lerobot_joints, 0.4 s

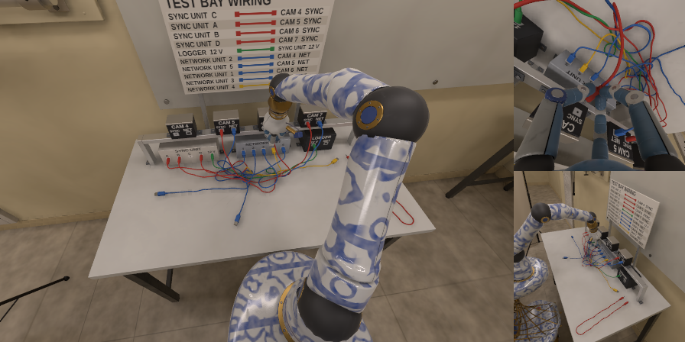R joints 33 33 46 92 -31 52 -80, 609 -5 988, 25 0 -97, -19 98 -5, 5, tips 0 -15 146, 6 6 144, -6 6 144. Torso joints 504. Base. Head -8 50. Camera 17 140 1524, 64 -9 -77, -14 -99 0
{"j1.pos": 33.0, "j2.pos": 33.4, "j3.pos": 46.1, "j4.pos": 91.5, "j5.pos": -31.4, "j6.pos": 52.3, "j7.pos": -79.7, "grip.pos": 3, "thumb_x.pos": 0.0, "thumb_y.pos": -15.3, "thumb_z.pos": 145.5, "index_x.pos": 5.8, "index_y.pos": 5.5, "index_z.pos": 144.2, "middle_x.pos": -5.5, "middle_y.pos": 5.7, "middle_z.pos": 143.5, "t1.pos": 504.1, "forward.pos": 0.0, "left.pos": 0.0, "turn_left.pos": 0.0, "pan.pos": -8.0, "tilt.pos": 50.0}

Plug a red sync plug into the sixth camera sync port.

{"j1.pos": 29.6, "j2.pos": 38.3, "j3.pos": 44.1, "j4.pos": 85.6, "j5.pos": -33.7, "j6.pos": 53.1, "j7.pos": -80.1, "grip.pos": 5, "thumb_x.pos": 0.0, "thumb_y.pos": 2.9, "thumb_z.pos": 135.7, "index_x.pos": -12.9, "index_y.pos": -7.1, "index_z.pos": 129.7, "middle_x.pos": 12.0, "middle_y.pos": -6.9, "middle_z.pos": 130.0, "t1.pos": 504.1, "forward.pos": 0.1, "left.pos": 0.0, "turn_left.pos": 0.0, "pan.pos": -8.0, "tilt.pos": 50.0}
